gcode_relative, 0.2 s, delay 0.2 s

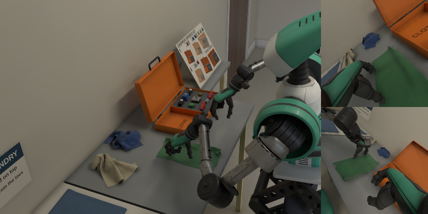R 354 -187 931, -8 15 -99, 90 43 -1, 37, tips 14 20 125, 24 73 125, 6 73 126, -10 40 66, -21 39 59. L 476 28 837, 0 -1 -100, -100 -7 0, 76, tips 15 -2 127, 23 -92 126, 6 -94 125, -10 -40 66, -21 -39 60. Base. Camera -38 1185 1838, 39 -76 -51, -90 -42 -6

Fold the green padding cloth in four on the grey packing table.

T1 G91 G1 X0.0 Y0.0 Z0.0 A0.0 B0.0 C0.0 S37.1
T2 G91 G1 X20.2 Y0.2 Z3.7 A0.0 B0.0 C0.0 S52.0
T2 M100 (thumb) 0.1 -8.1 0.0
T2 M100 (index) 0.0 6.3 0.0
T2 M100 (middle) 0.0 3.5 0.1
